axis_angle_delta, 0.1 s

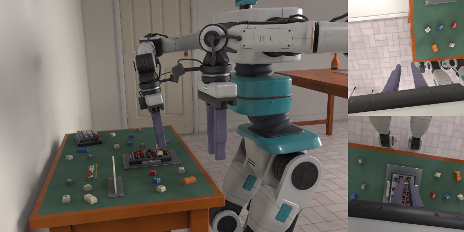R 393 62 841, -15 1 -99, 6 100 0, 16. L 330 410 912, 0 0 -100, 0 -100 0, 33. Base. Camera 607 1160 1181, -22 -95 -22, -97 24 -4

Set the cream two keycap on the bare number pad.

right position: 0.0 0.0 -0.1; rotation: 0.34 -0.14 0.93 0.2; gripper: 1.4
left position: 0.0 0.0 0.0
base: 0.0 0.0 0.0
